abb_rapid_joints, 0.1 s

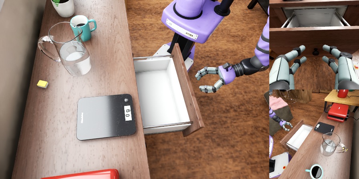R joints -59 57 14 108 -66 74 -101, 362 284 722, 60 -59 -55, -70 -71 0, 48, tips 19 -32 147, 18 32 147, -18 32 146, -18 -31 147. Torso joints 441. Camera 887 242 1401, -38 -25 -89, -62 79 4
MoveAbsJ [-59.2,57.3,14.3,107.5,-65.6,74.1,-100.7], vmax, fine, tool0;
g_MoveTo 48.1;
Set_thumb [18.7,-32.0,146.7];
Set_index [18.4,32.1,146.6];
Set_middle [-18.4,31.7,146.2];
Set_ring [-18.4,-31.4,146.5];
Set_torso [441.3];

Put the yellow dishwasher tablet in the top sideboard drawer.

MoveAbsJ [-56.8,50.6,14.8,109.4,-64.5,75.8,-106.0], vmax, fine, tool0;
g_MoveTo 40.8;
Set_thumb [18.7,-30.0,146.7];
Set_index [18.4,30.1,146.6];
Set_middle [-18.4,30.7,146.2];
Set_ring [-18.4,-30.3,146.5];
